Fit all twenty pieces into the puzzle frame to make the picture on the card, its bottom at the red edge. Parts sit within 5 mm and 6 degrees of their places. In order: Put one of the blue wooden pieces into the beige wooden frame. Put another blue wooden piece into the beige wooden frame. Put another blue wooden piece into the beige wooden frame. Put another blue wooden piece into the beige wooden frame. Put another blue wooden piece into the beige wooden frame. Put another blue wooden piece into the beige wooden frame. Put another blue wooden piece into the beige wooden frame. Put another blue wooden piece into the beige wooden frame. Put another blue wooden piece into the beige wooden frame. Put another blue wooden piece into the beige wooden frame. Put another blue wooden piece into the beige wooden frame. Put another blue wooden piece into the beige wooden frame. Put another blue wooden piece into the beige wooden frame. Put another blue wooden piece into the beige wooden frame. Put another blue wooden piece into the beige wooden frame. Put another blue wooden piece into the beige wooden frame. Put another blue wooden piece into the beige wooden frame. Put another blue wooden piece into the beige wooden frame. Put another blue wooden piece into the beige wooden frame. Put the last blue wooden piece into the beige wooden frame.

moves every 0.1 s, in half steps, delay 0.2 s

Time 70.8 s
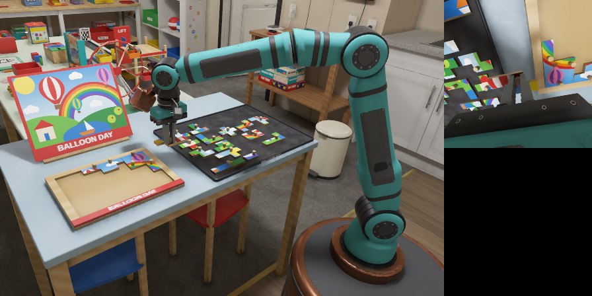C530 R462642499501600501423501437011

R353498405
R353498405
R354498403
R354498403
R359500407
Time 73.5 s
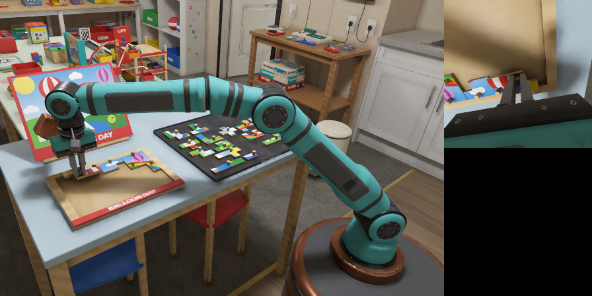C530 R403651462500600500423500437011

R502508504
R503506503
hold
R503500500
hold
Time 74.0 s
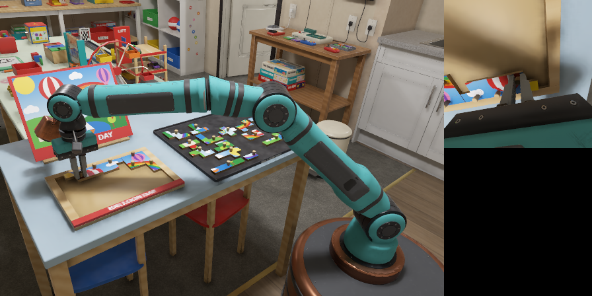C530 R403654462500600500423500436011

hold
hold
R503498500500500500510
R503498500500500500507
hold
hold
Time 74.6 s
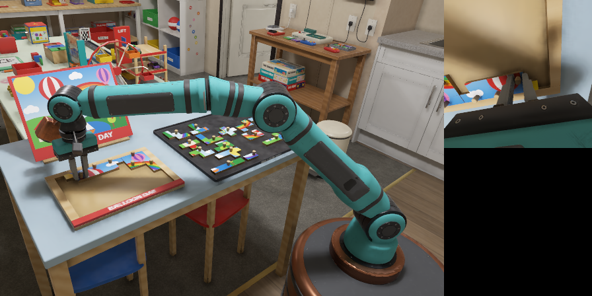C530 R403654462500600500423500436021

R501492498
R503474497
R504454498
R513440506500496500500
R527436520500492500504
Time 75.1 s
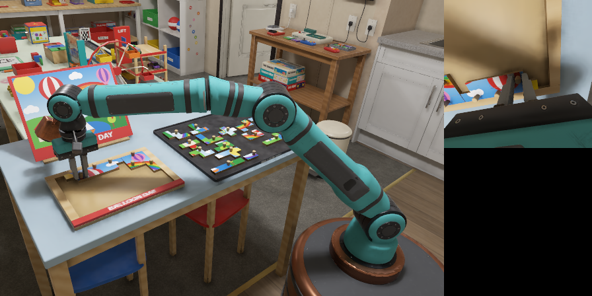C530 R403653462500600500423500436018

R556446545500482500500
R585460567500472500500
R613474587501462501500
R626486600501456501500
R633494606501454501500
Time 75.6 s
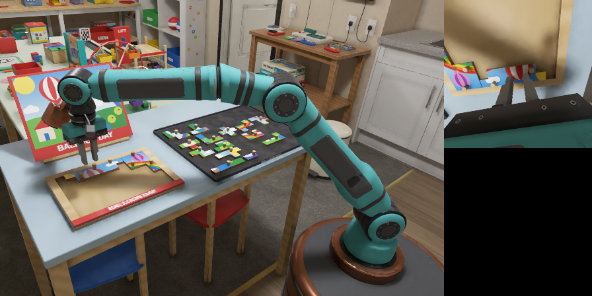C530 R412643469500600500430500428022

R635498606500454500500
R637502607500454500500
R637502608502454499500
R637502608502454499500
R636502607502454499500
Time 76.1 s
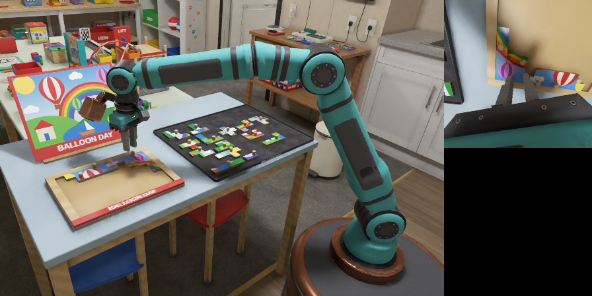C530 R438643490499600500456499410022

R636502607500454500500
R637502607500454500500
R636502607500454500500
R636502607502454500500
R636502609502454500500
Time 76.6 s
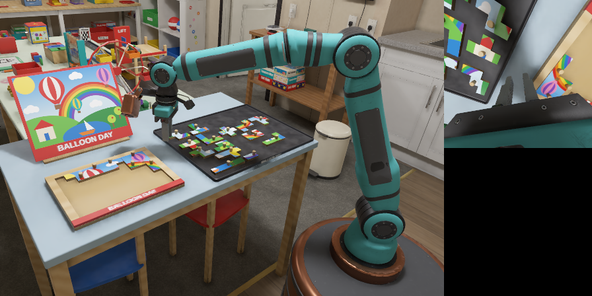C530 R464644512499600500486499401022

R636502607502454498500
R635502607502454498500
R635502606500454498500
R635502608500454500500
R636500609500454500500
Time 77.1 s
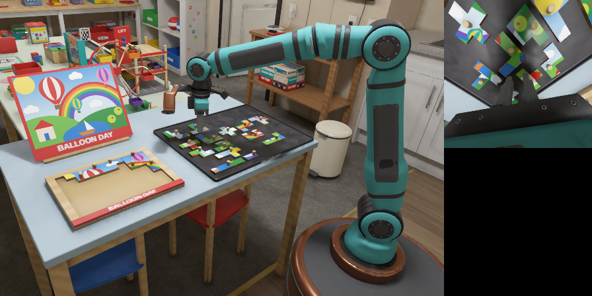C530 R491645533500600500518500402022

R635500609502454501500
R635500608503454499500
R630506602503456499500
R620514595501460498500
R595518575501468498500
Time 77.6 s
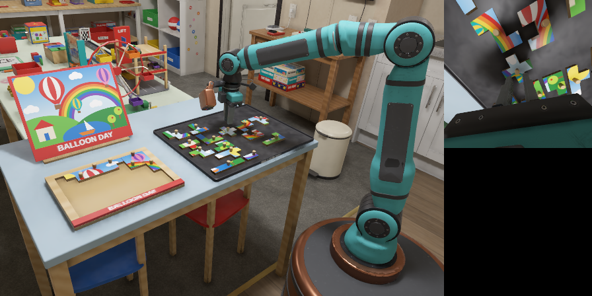C530 R517646554499600500548500412022

R566516552501478498500
R536510529
R517504514501494498500
hold
hold
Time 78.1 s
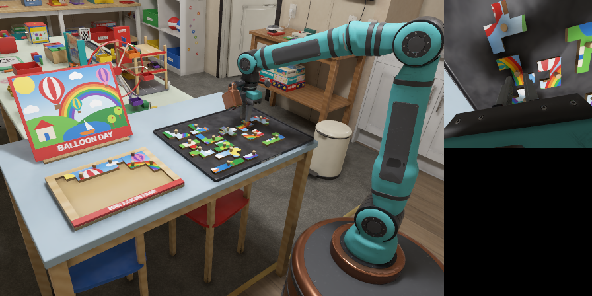C530 R532649567499600500563500422022

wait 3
R501512498
R501528498
R501536498
R501532498500500500496
R501518498
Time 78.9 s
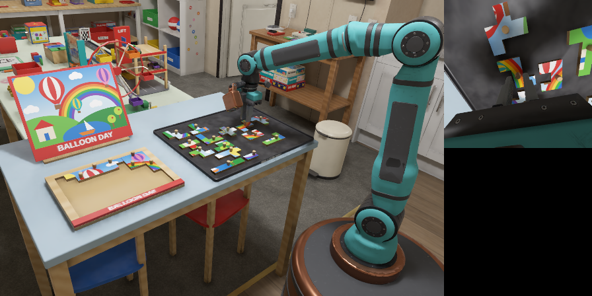C530 R533651567500600500564500423022

R501510498
hold
R501500498500500500482
hold
hold
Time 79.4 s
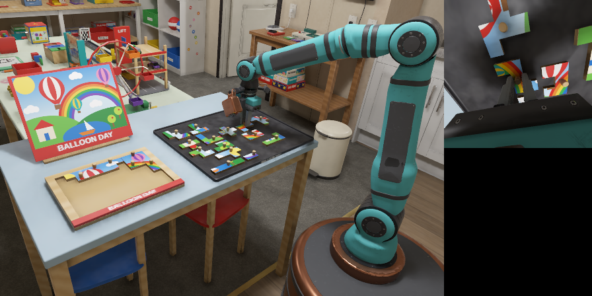C530 R532656567500600500564500423018

hold
R503496500
R503482500
R501466498502502501500
R492446491502508501500
R479434478502520501500
R454432455500540500500
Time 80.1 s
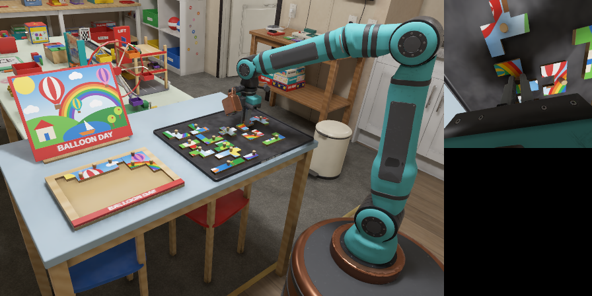C530 R532653567500600500563500422011

R428442433500562500500
R407460413499582502500
R393480401499594502500
R388490395499600502500
R384496392499602502500
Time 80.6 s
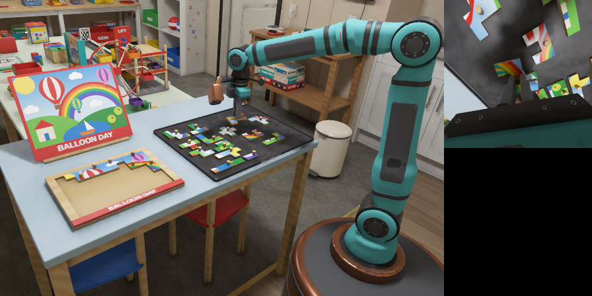C530 R521643557500600501533501405011

R383498391500602502500
R384498390500602502500
R384500391498602502500
R383498391499602502500
R383500391499602503500
